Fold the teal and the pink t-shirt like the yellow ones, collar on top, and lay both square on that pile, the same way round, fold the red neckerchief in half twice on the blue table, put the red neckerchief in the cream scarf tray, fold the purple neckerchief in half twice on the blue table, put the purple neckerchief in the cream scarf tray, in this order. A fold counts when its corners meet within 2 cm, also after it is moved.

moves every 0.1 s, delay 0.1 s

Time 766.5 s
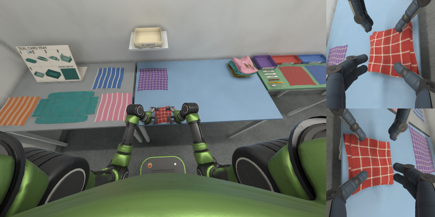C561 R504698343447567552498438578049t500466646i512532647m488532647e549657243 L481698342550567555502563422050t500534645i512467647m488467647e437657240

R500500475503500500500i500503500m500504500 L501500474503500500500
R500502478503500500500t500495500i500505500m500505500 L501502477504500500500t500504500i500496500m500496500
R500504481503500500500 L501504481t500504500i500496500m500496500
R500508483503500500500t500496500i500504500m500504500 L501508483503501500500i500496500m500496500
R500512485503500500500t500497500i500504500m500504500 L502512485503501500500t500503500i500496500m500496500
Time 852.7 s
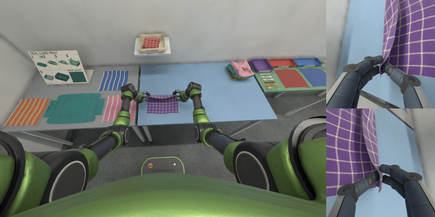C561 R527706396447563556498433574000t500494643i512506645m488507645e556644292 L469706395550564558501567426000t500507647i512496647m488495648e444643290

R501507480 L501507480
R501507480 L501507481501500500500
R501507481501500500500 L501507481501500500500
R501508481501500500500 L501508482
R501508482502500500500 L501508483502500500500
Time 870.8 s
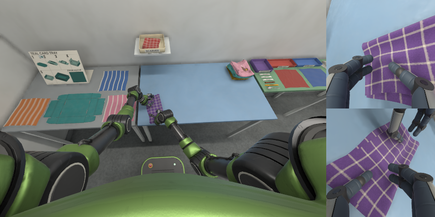C561 R488720357482571568544444570030t500476645i512522647m488523647e550654259 L477720395551571549503555417029t500524646i512478647m488477647e447635303

R489501497500506500500 L500500499501505500500
R490501497500506500500 L500500499500505500500
R491501497500505500500 L500500499500504500500
R492501497500504500500 L500500499500504500500
R495501498500503500500 L500500499
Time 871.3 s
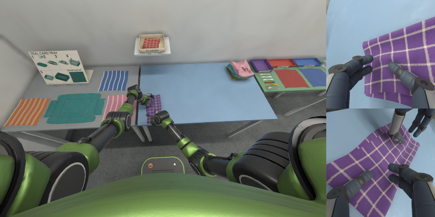C561 R484720356488571569550444566030t500476645i512522647m488523647e548654260 L477720395554571546497556417029t500523645i512478647m488477647e446632306

hold
Lt500503501
hold
hold
R500499499 L500498499
R500497499 L500495499t500504501
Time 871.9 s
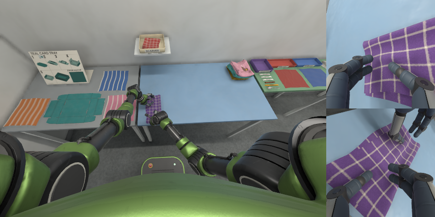C561 R482720356490571570552444565030t500476645i512522647m488523647e548653260 L477720395555571544495556417029t500523645i512478647m488477647e446631307

R500495499 L500493499
R501493498500501500500 L500491499
R501491498t500499500 L501491498t500499500
R501491498t500502499 L501491498
R501491498t500503499 L501491498t500497499
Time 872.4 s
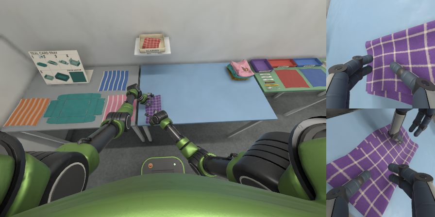C561 R483718355490571570552444564033t500473646i512522647m488523647e548653259 L477718394555571544495556417032t500526646i512478647m488477647e446633305

R501492498500499500500i500501500m500501500 L500491498i500499500m500499500
R502493498500498500500 L499492496t500499500
R502494497500497500500t500499500i500502500m500502500 L498492493
R504494497501495500500t500499500 L497492489500499500500t500501500
R505494496501493500500t500498500i500502500m500502500 L495491485501499500500i500499500m500499500
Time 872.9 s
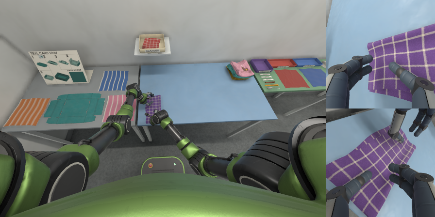C561 R483715355489571569551444565032t500475645i512524647m488524647e549654258 L477715393555571544495556417031t500524646i512477647m488477647e446635302

R508494496501491499500t500499500 L493492478501498500500
R509494496500489499500t500498500i500502500m500502500 L492492474501498500500t500501500i500499500m500499500
R510495495500488499500t500499500 L491492468501498500500
R511495494500486500500t500498500i500502500m500502500 L491493466501498500500t500501500i500499500m500499500
R511495494501485500500 L491494464501498500500t500501500
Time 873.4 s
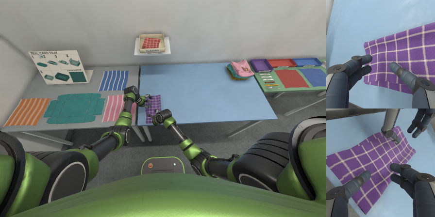C561 R486713353480571568542444571037t500473646i512526647m488526647e551654257 L474712385553571546497557418033t500525646i512476647m488476647e445643290

R511496493501485500500t500498500i500502500m500502500 L492495463501498500500t500502500i500498500m500498500
R510497493501485500500 L494497463501498500500
R509499491501485500500t500498500i500503500m500502500 L496499463501497500500t500502500i500497500m500498500
R508499491501485500500i500502500 L497500462
R507500489501486500500t500498500i500503500m500503500 L498501461t500502500i500497500m500497500
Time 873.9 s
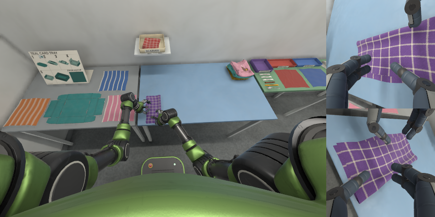C561 R489712351467570563526443578041t500470646i512529647m488529647e553654254 L471711371552570549499558418037t500528646i512473647m488474647e445650274

R507500488501487499500t500498500 L498501459500498500500t500502500
R506500486500488500500t500497500i500502500m500503500 L498501459t500503500i500498500m500497500
R506501485500489500500t500498500 L499501460
R505501485501490500500t500497500i500502500m500502500 L499501462501499499500t500503500i500498500m500498500
R505501487501490500500t500498500 L500502465
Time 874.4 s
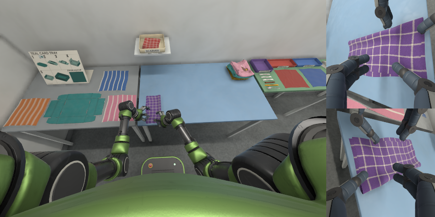C561 R491712346457570557513442581047t500467646i512531647m488532647e555654251 L470711356550570550501558418043t500531646i512471647m488470647e445654258

R503501488501491500500t500497500i500503500m500503500 L500502468502499500500t500503500i500497500m500497500
R502502489501492500500 L501503472
R501502489501493499500t500497500i500503500m500503500 L501503474t500503500i500496500m500497500
R501503490502494499500t500498500 L502504477502500500500t500503500m500497500
R500503490502495500500t500498500i500503500m500503500 L502504478t500503500i500496500m500497500
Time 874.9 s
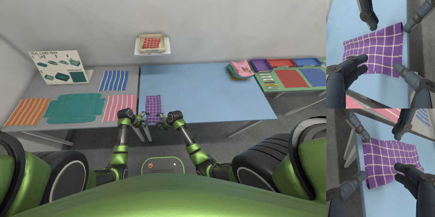C561 R492713342451569553503441581054t500464645i512534647m488535647e556654249 L470712345550569552502559419050t500534646i512467647m488467647e445654245

R500504491501496500500t500498500 L502505481t500503500m500496500
R500505492501496500500t500498500i500503500m500503500 L502505484t500503500i500497500m500496500
R500506494500497500500t500498500 L502506489t500503500i500497500
R500507496t500498500i500503500m500502500 L501507493t500503500i500497500m500497500
R500507498i500502500 L501508496
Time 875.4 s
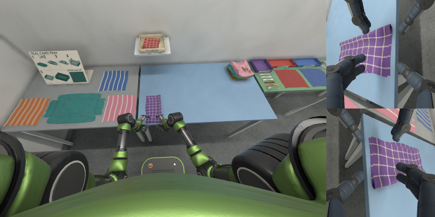C561 R492715339448568551499440580059t500461645i512537647m488538647e557654247 L471714338550569553502560420058t500538646i512463647m488463647e446654238

R500507499499499500500t500498500i500502500m500502500 L500509498499500500500t500502500i500498500m500498500
R500508500 L500509499498500500500
R501510500t500498500i500502500m500502500 L500510500t500502500i500498500m500498500
R501511501499500500500i500501500 L500510501498500500500t500501500
R501511501i500502500 L500511501498500500500t500501500
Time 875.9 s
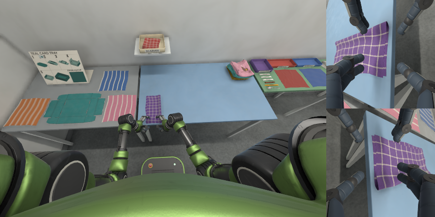C561 R492718339447569550498441580064t500459645i512540647m488540647e556654248 L471718338550569552502559419063t500541646i512461647m488460647e446654238

R500511501t500499500i500501500 L500511502498500500500t500501500
R500511502499500500500 L499510502
L499507502499500500500
hold
hold
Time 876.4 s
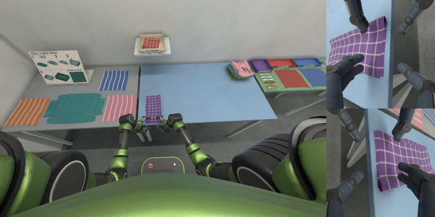C561 R492722340447570549498442581065t500458645i512541647m488540647e556654250 L470722339550570550502557418065t500542646i512460647m488460647e445654241

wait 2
R500501499 L501501499
R500502500m500501500 L501502500i500499500m500499500
R501503500 L501503500
R501504501499500500500 L500504501
R501505501 L500505501
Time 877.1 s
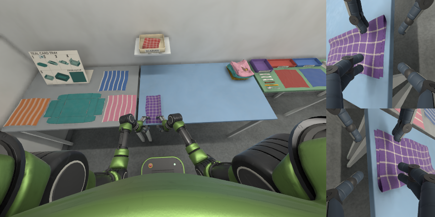C561 R492723340447570549498442581066t500458645i512541647m488541647e555654250 L471723339550570550502557418065t500542646i512460647m488459647e445654242

R501506501t500499500i500501500m500501500 L500506501t500501500i500499500m500499500
R500507501 L500506501
R500507501 L500507501i500498500
R500506501 L500507501t500501500m500499500
R501506501t500499500i500501500m500501500 L500507501499500500500
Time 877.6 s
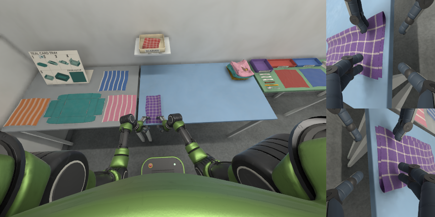C561 R492726341447570548498443582067t500458645i512541647m488541647e555654252 L471725340550570550502557418067t500543646i512459647m488459647e445654243

R501506501499500500500 L500506501
R501505501 L500505500t500501500m500499500
R500505501 L500505500
R501504500t500501500i500499500m500499500 L500504500t500499500m500500499
R501502499501500500500 L500502499501500500500t500499500i500501500m500501500
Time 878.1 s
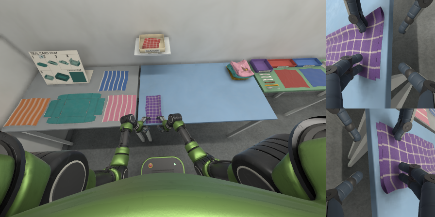C561 R492728341447571547498443582068t500457645i512542647m488542647e554654253 L470728340551571549502556417068t500543646i512458647m488458647e445654244

R501501498t500503500i500497500m500496500 Lt500497500i500503500m500503500
R500501498501500500500t500504500m500497500 L500500498502500500500t500496499i500503499
R500500497501500500500t500503500i500497500 L500499498t500497500
R500499497t500503500i500497500m500495500 L501499497t500497500i500504500m500505500
R500498497t500505500i500495500 L501498497t500495500i500505500
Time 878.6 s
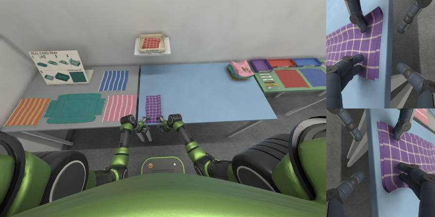C561 R492729341447570548498442581064t500460645i512539647m488543647e554654253 L470728340550570551502558418064t500540645i512461646m488457647e445654244

R500497497t500505500i500495500 L501497497t500495500m500505500
R500497497t500505500i500495500m500492500 L500496497499500500500t500495500i500505500m500509500
R500497498499500500500t500505500i500495500m500489500 L500496498t500495500i500505500m500510500
R500496498t500502500i500498500m500498500 L500496498t500495500i500505500
R500496498t500507499i500495499m500496499 L500497498t500495500i500505500
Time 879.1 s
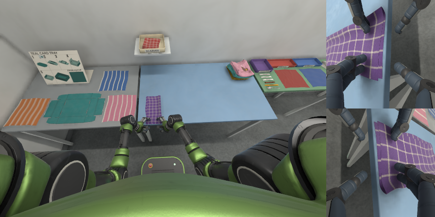C561 R493728340447570548498442581052t500466646i512533647m488537647e555654252 L471727339551570550502557418052t500534645i512467647m488464647e445654243

R501497497500500500500t500505500i500495500m500493500 L500497497t500495500i500505500m500506500
R500497497502500500500t500505500i500495500m500489500 L500498496502500500500t500495500i500505500
R500498496504500500500t500504500i500495500m500489500 L500498496504500500500t500495500i500505500m500506500
R500499495506500500500t500504500i500495500m500495500 L501499495506500500500i500505500m500506500
R501500494508500500500t500505500i500495500m500494499 L501500495508500500500t500496500i500505500m500506499
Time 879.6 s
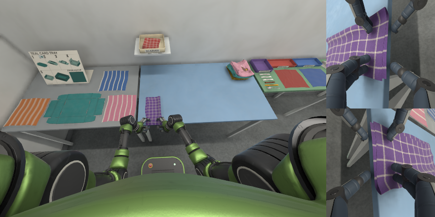C561 R492727340447569549498441581038t500473645i512527647m488529647e555654250 L470727338550570551502558419038t500526645i512474647m488470647e445654241

R501501495509500500500t500501500i500499500m500498499 L501500495509500500500m500506499
R501501495510500501500t500504499i500497499m500494499 L500500495510500500500t500497500i500504500m500506499
R500501495511500501500t500502500i500497500m500497500 L500501495511500501500m500505500
R500501495512500501500t500504500i500495500m500495500 L500501495512500501500t500497500i500503500m500505500
R500501495513501500500m500495500 L500501495512500501500m500505500
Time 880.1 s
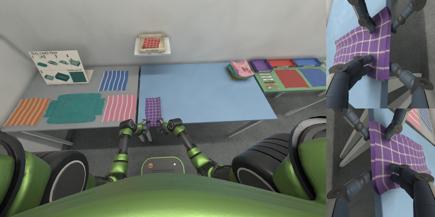C561 R493727338447563557498432573029t500478645i512522646m488525646e558654245 L471727337550563559502567426027t500522645i512479647m488476647e446654235

R501501495513501500500t500503500i500496500m500495500 L500501494513500500500t500497500i500503500m500506500
R500500495513500501500m500495500 L500501494513500500500t500500501i500501500m500503500
R501501495513500501500t500503500i500497500m500494500 L500501494514500500500t500497499i500503499m500503499
R500501495514500501500 L500501495514500501500t500498500i500502500m500505499
R500501495515500500500m500497499 L500501496515499501500t500497499m500504499
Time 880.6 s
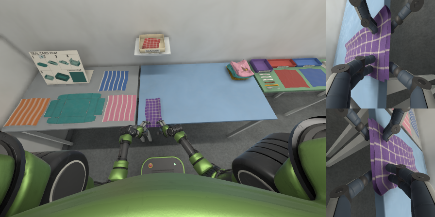C561 R493727337447552567499421561020t500482645i512517646m488521647e561654240 L471727336550553569501579439022t500520646i512482646m488479647e446653228

R500501495515500500500i500498500m500495499 L501501496515499500500t500494498i500504499m500506498
R500502495515500500500t500503499i500498499 L500502495515500500500t500500501i500499500m500501500
R501502495514500501500t500501500i500498500 L500502495515500500500t500498499i500502499m500503499
R500502496514500501500t500503499i500498499m500497499 L500502496514500501500t500494498i500505499m500505499
R501501497510500501500t500506498i500495499m500493498 L500501497t500489495i500509497m500510497
